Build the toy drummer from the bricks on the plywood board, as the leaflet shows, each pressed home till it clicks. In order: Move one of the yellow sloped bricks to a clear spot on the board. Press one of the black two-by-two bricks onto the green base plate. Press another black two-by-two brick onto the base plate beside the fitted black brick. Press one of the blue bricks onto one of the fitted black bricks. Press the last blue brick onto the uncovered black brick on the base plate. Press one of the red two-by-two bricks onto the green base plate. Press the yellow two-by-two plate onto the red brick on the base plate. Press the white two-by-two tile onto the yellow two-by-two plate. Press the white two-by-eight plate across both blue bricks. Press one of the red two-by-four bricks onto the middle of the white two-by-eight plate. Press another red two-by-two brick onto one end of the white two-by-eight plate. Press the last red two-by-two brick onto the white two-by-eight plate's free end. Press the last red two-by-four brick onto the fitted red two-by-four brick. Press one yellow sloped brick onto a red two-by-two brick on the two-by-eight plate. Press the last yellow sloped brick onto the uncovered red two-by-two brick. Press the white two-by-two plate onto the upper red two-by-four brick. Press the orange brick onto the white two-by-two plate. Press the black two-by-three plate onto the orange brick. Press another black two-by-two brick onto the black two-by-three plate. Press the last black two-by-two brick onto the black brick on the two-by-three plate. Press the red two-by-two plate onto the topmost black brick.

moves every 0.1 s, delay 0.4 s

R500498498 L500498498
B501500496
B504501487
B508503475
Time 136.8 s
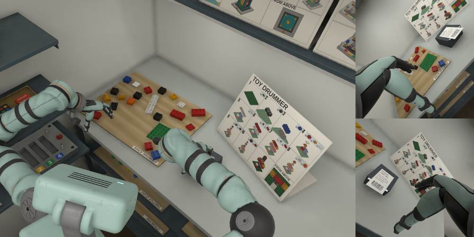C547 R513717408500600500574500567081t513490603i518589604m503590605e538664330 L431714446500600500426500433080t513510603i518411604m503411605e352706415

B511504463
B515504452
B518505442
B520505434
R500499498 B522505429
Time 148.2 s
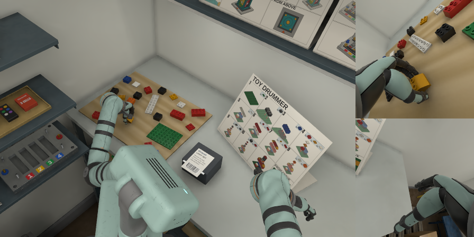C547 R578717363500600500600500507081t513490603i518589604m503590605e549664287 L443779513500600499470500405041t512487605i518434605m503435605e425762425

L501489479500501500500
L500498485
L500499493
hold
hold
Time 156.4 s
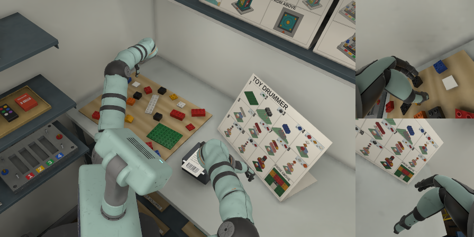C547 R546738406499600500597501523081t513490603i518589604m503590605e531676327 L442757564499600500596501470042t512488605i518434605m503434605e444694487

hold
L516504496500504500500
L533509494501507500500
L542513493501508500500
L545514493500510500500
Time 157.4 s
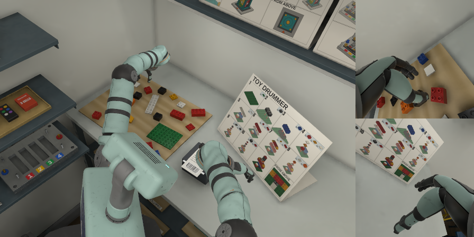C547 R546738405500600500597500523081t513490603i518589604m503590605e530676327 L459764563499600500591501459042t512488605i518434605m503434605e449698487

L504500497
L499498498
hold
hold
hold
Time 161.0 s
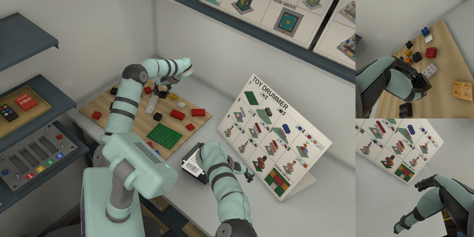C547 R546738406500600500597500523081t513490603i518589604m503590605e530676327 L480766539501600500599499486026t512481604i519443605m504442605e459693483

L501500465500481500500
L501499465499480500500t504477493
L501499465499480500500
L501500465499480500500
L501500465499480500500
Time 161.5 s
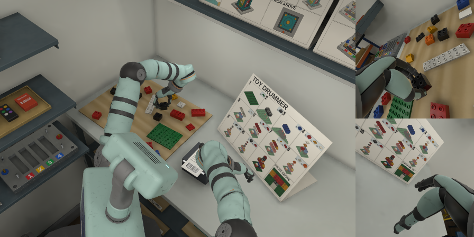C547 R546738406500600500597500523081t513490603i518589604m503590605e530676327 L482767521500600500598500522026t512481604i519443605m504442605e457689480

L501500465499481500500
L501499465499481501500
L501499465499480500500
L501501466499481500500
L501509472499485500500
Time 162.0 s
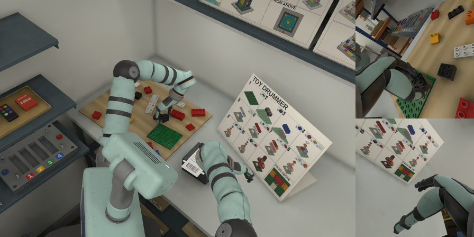C547 R546738406500600500597500523081t513490603i518589604m503590605e530676327 L484768503501600501583499556026t514481604i519443605m504442605e452687480

L500516480499489500500
L499511489500494500500
L499503496500498500500
hold
hold
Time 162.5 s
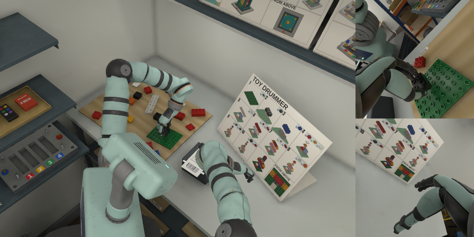C547 R546738405500600500597500523081t513490603i518589604m503590605e530676327 L485770486500600500560500580026t514481604i519443605m504442605e446686480

hold
hold
L499498500
L499499500
hold
hold
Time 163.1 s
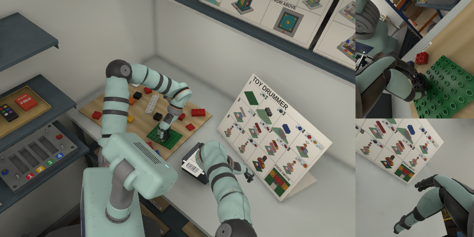C547 R546738405500600500597500523081t513490603i518589604m503590605e530676327 L485774484500600500556500583026t514481604i519443605m504442605e446687481

hold
L499500499t501477493m500507498
L500501499
L500502499
L499503499
L498503499
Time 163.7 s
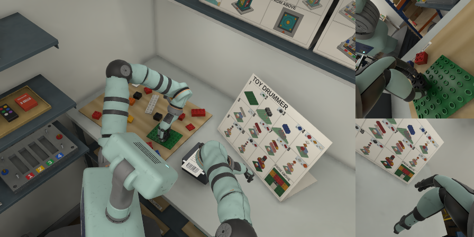C547 R546738406500600500597500523081t513490603i518589604m503590605e530676327 L485774484500600500556500583026t514481604i519443605m504442605e446688481

L498504499
L499506499
L499507499
L498505499
hold
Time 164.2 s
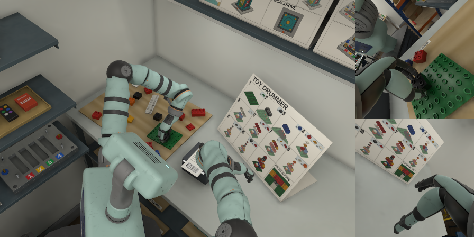C547 R546738406500600500597500523081t513490603i518589604m503590605e530676327 L486776484500600500556500583026t513481604i518443605m503442605e446689482

L499505500
hold
hold
L498501500
L498498500t501482495i499511497m500505499
L499497499t500494499i500504499m500502499
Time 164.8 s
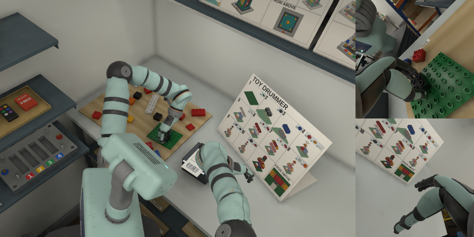C547 R546738405500600500597500523081t513490603i518589604m503590605e531676327 L486777484500600500556500583026t513481604i518443605m503442604e446691483

Lt500501500i501500500m500500499
Lt500502500i500499500m500499500
L498497499t500502500i500499500m500498500
Lt500502500i500498500m500498500
Lt500505500i500494500m500495500
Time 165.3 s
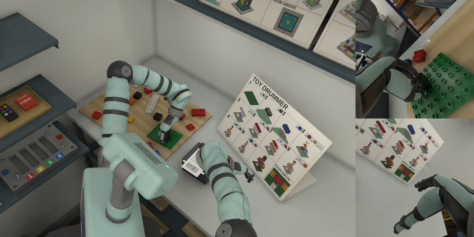C547 R546738406500600500597500523081t513490603i518589604m503590605e531676327 L486776484500600500556500583027t513482604i518442605m503442605e446690483

L499496498t500504500m500495500
L499493498t500501500i499497500m500497500
L499486499t500501500i499497500m500497500
L498480499
L499478498
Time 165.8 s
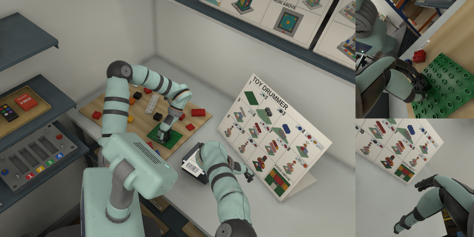C547 R546738406500600500597500523081t513490603i518589604m503590605e530676327 L486776484500600500556500583036t513486604i519438605m503438605e446690483

L499480498e496495496
L499487499e496500500
hold
hold
hold
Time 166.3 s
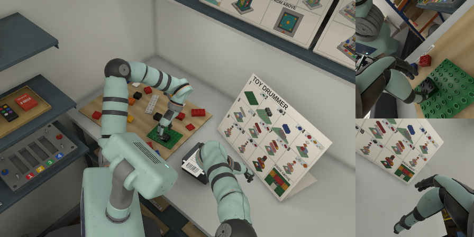C547 R546738405500600500597500523081t513490603i518589604m503590605e530676327 L486768484500600500556500583041t512488604i518434605m503434605e445685479

hold
L498497502
L495496512501499498500e494506505
L492495524502497497500e486512510
L489495533501497497500e484518513
L486497538501497498500e484523515
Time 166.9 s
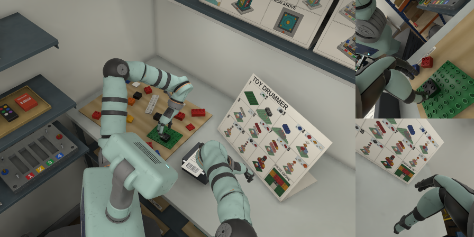C547 R546738406500600500597500523081t513490603i518589604m503590605e530676327 L486766484500600500556500583041t512488604i518434605m503434605e444684478

L485502540501496499500e486528517
L485506537500496500500e491530518
L487509531500497502500e497530517
L491510525500498503500e503527514
L495508518500499504500e507523512
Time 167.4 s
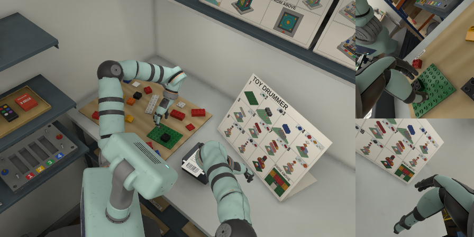C547 R546738406500600500597500523081t513490603i518589604m503590605e530676327 L481764498505600501552496585041t512488604i518434605m503434605e437690483

L498505512
L499502506500500502500
hold
L499499499
L500499499501500500500
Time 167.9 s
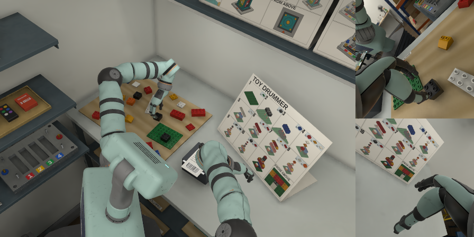C547 R546738406500600500597500523081t513490603i518589604m503590605e531676327 L475769515502600500547499588041t513488604i518434605m503434605e435704490

hold
L499499498
L499505498
L500512498t500497500i500502500m500502500
L500514499t500494500i500505500m500504500
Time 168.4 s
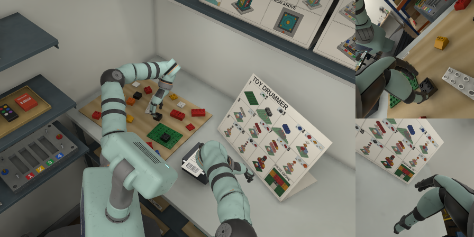C547 R546738406500600500597500523081t513490603i518589604m503590605e531676327 L475770517500600500547500588041t513488604i518434605m503434605e436706491

L499512499m500504500
L499506499t500495500i500505500m500504500
L499501498t500496500i500505500m500504500
Lt500496500i500505500m500504500
Lt500501500i500501500m500504500
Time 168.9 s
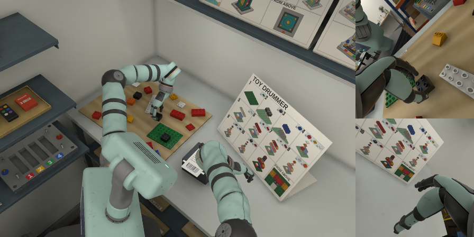C547 R546738406500600500597500523081t513490603i518589604m503590605e530676327 L475775517500600500547500588038t513486604i518435605m503435605e437707492

Lt500499500i500501500m500500501
Lt501490498i500506499m500501500
L499497499t502481495i499512497m500504498
L499486496t502475492i499516495m500507497
L500475490t502477493
L501475474500503500500t502477493i500517495m501508498
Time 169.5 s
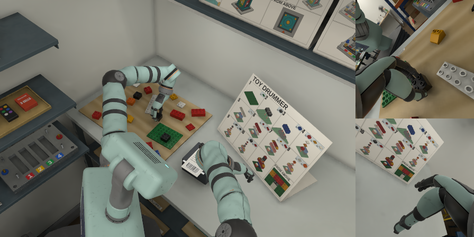C547 R546738406500600500597500523081t513490603i518589604m503590605e530676327 L475777517500600500547500588030t513483605i518440606m503441605e438708492

L503483457500505500500
L503490448500506500500e486490492
L503496447500506500500e489495495
L503507461499504500500
L501517478
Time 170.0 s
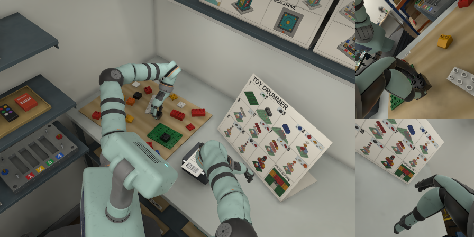C547 R546738406500600500597500523081t513490603i518589604m503590605e530676327 L476770512500600500549500587026t513480604i517442605m503441605e434703490

L500515490
hold
hold
R499498498
hold
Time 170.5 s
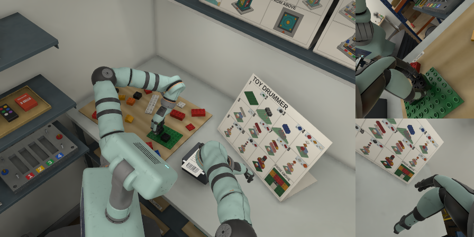C547 R546738405500600500597500523081t513490603i518589604m503590605e530676327 L478772490500600501556499583026t513480604i518442605m504441605e430700487

L499499499
L500500499
L501501497500499499500
L501502497
L500502498500499500500
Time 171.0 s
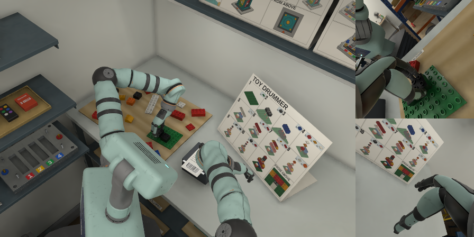C547 R546738406500600500597500523081t513490603i518589604m503590605e530676327 L478773489500600500556500583026t513480604i518442605m504441605e430701488

L500503498
L500504499
L499506499
L499508499
L499507499
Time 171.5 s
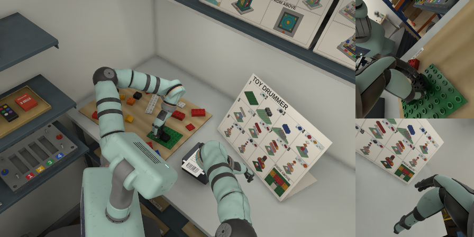C547 R546738406500600500597500523081t513490603i518589604m503590605e530676327 L479775489500600500555500584026t513480604i518442605m504441605e431701488

hold
hold
L500501500
L500498500t502481495i499511497m500505499
L500498499t500494499i500504499m500502499
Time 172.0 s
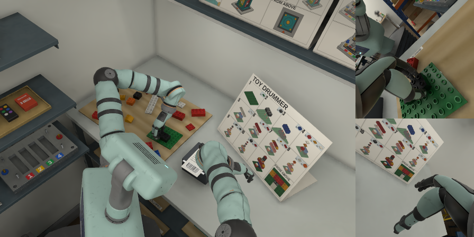C547 R546738405500600500597500523081t513490603i518589604m503590605e531676327 L479776489500600500554499584026t512481604i518443605m504442605e431702488

L499498499t500501500i500500499m500500499
L499498499t500502500i500499500m500499500
Lt500502500i500499500m500499500
Lt500502500i500498500m500498500
L500497499t500505500i500494500m500495500
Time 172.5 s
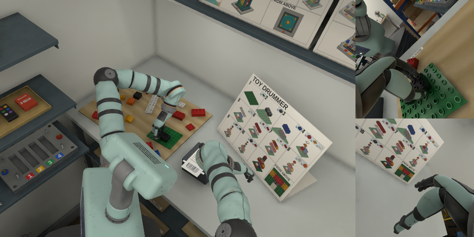C547 R546738406500600500597500523081t513490603i518589604m503590605e531676327 L479776489500600500554500584027t512481604i518442605m504441605e431702488

L500495499m500495500
L499492498t500501500i499497500m500498500
L498480496500502500500t500502500i499497500m499497500
L498469492500505500500
L497473482500510500500
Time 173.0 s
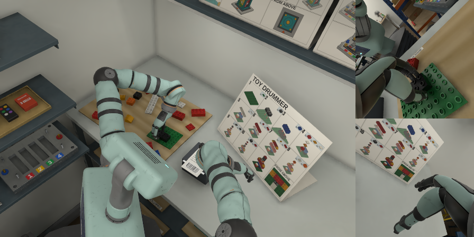C547 R546738406500600500597500523081t513490603i518589604m503590605e530676327 L479775489500600500555500584038t512487605i519436605m504436605e431701488

L496485474500515500500
L496497471500518500500
L497504470499519500500
L497507470499518500500
L496508470500518500500
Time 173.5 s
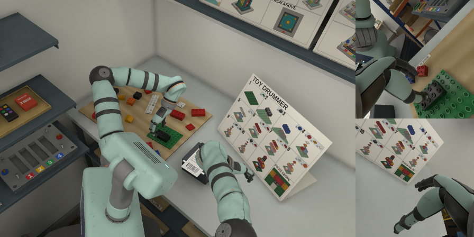C547 R546738406500600500597500523081t513490603i518589604m503590605e530676327 L478765484501600501564499577042t512488605i518434605m503433605e428698486

L495507471500518500500
L496506473499516500500
L497504483499509500500
hold
hold
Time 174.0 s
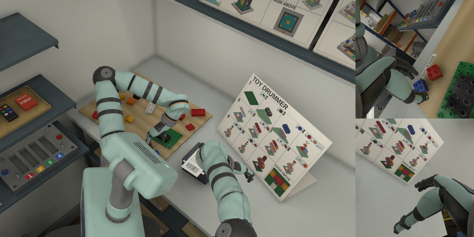C547 R546738406500600500597500523081t513490603i518589604m503590605e530676327 L477769468501600501587499550042t512488605i518434605m503433605e431700487

L499498499500500500500
hold
L500500499
L500507499500501500500
L499514499t501496500i500503500m500502500
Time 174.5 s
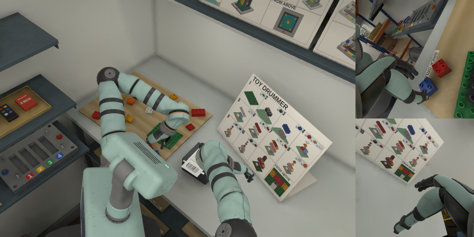C547 R546738406500600500597500523081t513490603i518589604m503590605e530676327 L476770462501600500592500540042t512488605i518434605m503433605e434702489

L499515499t501494500i500505500m500505500
L499511498
L499505498t500495500i500505500m500505500
Lt500495500i500505500m500505500
hold
Lt500501500i500499500m500505500
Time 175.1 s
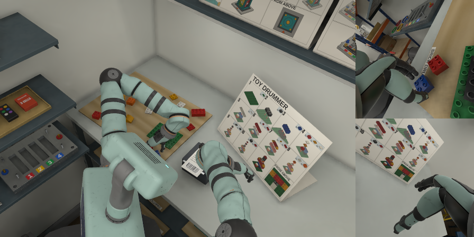C547 R546738406500600500597500523081t513490603i518589604m503590605e530676327 L476776462500600500592500539038t513486605i518436605m503435605e436704491

Lt500492498i500504499m500502499
Lt501483495i500510497m500504498
L500496499t502475492i500515496m501505498
L500485501500499500500t502477493m501507498
L501473505500496500500i499515496m500508498
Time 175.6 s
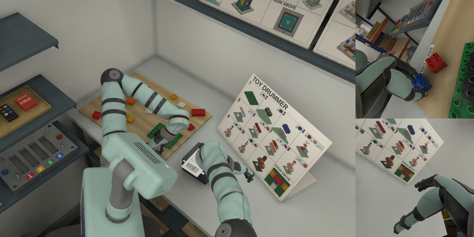C547 R546738406500600500597500523081t513490603i518589604m503590605e530676327 L476777462500600500592500539029t513482605i518440605m503441605e437705491

L505472512500490500500
L509479520500485500500e494498498
L510488525500482500500
L510496525500481501500
L510499525501482501500
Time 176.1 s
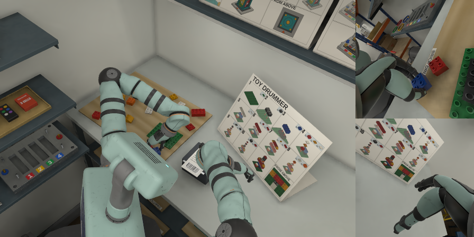C547 R546738406500600500597500523081t513490603i518589604m503590605e530676327 L477772464500600500591500541026t513480604i518441605m504441605e434702489

L510500524501482500500
L509503521501484499500
L507506517501487500500
L504504510501492500500
hold
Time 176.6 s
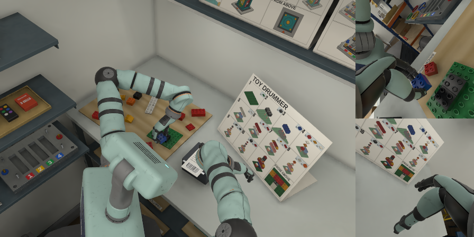C547 R546738406500600500597500523081t513490603i518589604m503590605e530676327 L482766477499600499573501568026t513480604i517441605m503441605e433702489

hold
L499498498
hold
hold
L499500499
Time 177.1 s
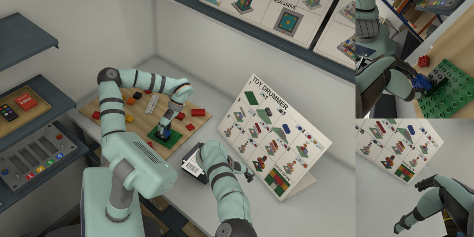C547 R546738406500600500597500523081t513490603i518589604m503590605e530676327 L485769485500600500558500582026t513480604i517441605m503441605e434703490

L499502499
L499503498
L499503498
L499503499
L499505499
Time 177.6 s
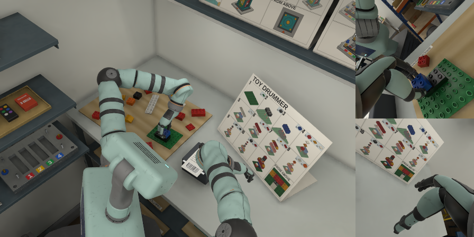C547 R546738406500600500597500523081t513490603i518589604m503590605e530676327 L485769485500600500558500581026t513480604i517441605m503441605e434703490

L500507499
L500508499
hold
hold
hold
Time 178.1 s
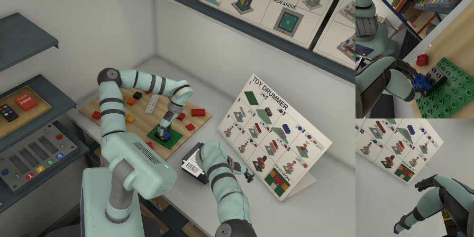C547 R546738405500600500597500523081t513490603i518589604m503590605e530676327 L485771485500600500558500581026t513480604i517442605m503441605e434703490

L499501499
L499498499t501483496i500510498m501505499
L499498499t500494499i500504499m500502499
L499498499t500501500i500500499m500500499
L499498499t500502500i500499500m500499500
Lt500502500i500499500m500498500
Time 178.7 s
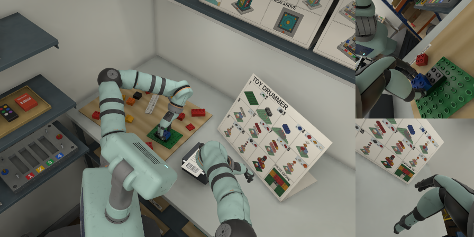C547 R546738406500600500597500523081t513490603i518589604m503590605e531676327 L485771485500600500558500581026t513480604i517442605m503441605e435704490

Lt500502500i500498500m500498500
L500497499t500505500i500495500m500495500
L499495498i500495500
L499492499500501500500t500502500i500497500m500498500
L497481502500502500500t500502500i500497500m500497500
L495472507500503500500
